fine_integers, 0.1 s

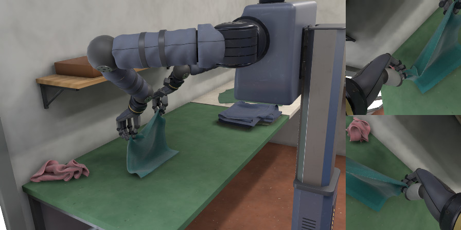R 570 -141 183, -1 0 -100, 100 9 -1, 0, tips 15 52 119, 23 58 125, 5 57 126, -13 51 122, -28 53 109. L 550 88 164, 0 0 -100, -98 20 0, 0, tips 17 -46 121, 22 -60 127, 5 -59 127, -13 -50 122, -28 -52 110. Base. Camera -252 993 647, 53 -79 -32, -84 -54 -5
57018,-14147,18338,-21101,-23130,55,0,1547,5182,11921,2299,5764,12510,460,5732,12558,-1282,5143,12195,-2790,5334,10900,54970,8756,16402,-19851,24346,1,0,1711,-4631,12095,2197,-5979,12675,502,-5950,12661,-1261,-5017,12199,-2793,-5159,10954,0,0,0

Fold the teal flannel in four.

59115,-14238,16267,-21126,-23152,11,0,2098,7808,10080,1988,3540,11440,428,4427,11899,-1283,5137,12196,-2779,5417,10901,56810,8721,14511,-19838,24351,-47,0,2142,-7921,9984,1903,-3113,11348,486,-4411,11893,-1259,-5046,12195,-2790,-5155,10954,13,-1,1
